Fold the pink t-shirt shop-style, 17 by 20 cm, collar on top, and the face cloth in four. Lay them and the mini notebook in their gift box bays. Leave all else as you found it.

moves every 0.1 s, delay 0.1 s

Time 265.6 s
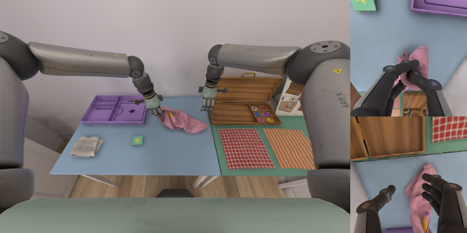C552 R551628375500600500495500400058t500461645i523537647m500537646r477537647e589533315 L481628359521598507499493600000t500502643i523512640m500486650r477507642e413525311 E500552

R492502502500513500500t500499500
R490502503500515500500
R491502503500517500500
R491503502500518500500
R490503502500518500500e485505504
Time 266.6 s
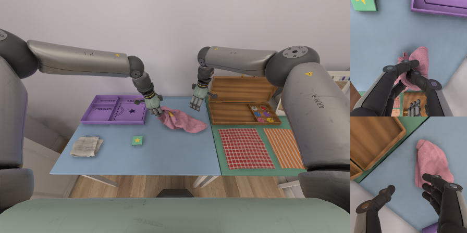C552 R541632379500600500438500421059t500461645i523538647m500538646r477538647e578537318 L481628359521598507499493600000t500502643i523512640m500486650r477507642e414524311 E500552

R491503501500518500500
R491504501500517500500e486507503
R490504501500517500500e487502502
R490504500500517500500
R491504500500517500500
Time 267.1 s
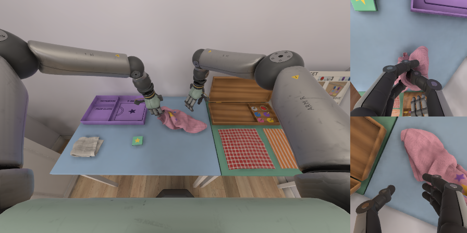C552 R536634380500600500418500443059t500461645i523538647m500538646r477538647e573539319 L481628359521598507499493600000t500502643i523512640m500486650r477507642e414524311 E500552

R490503501500518500500
R492504500500518500500
R491504500501517500500
R492505500501517500500e487506500
R492505499500518500500e485503501
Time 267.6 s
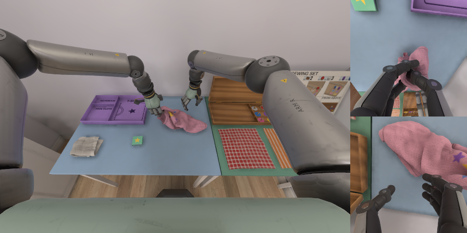C552 R531636381500600500404500473059t500461645i523538647m500538646r477538647e568542320 L481628359521598507499493600000t500502643i523512640m500486650r477507642e414524311 E500552

R492504500500518500500
R493505499500517500500
R494507499500517500500
R496507499500517500500
R496507498500517500500
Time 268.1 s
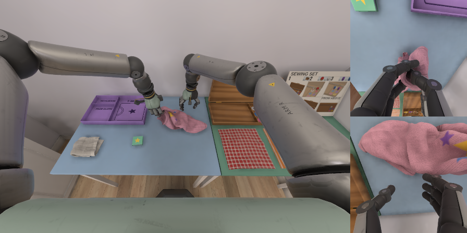C552 R527640382500600500400500506059t500461645i523538647m500538646r477538647e563546320 L481628359521598507499493600000t500502643i523512640m500486650r477507642e414525311 E500552

R496508498500517500500
R497509497500518500500
R499511496501518501500
R499512495501517501500
R500512495500516500500
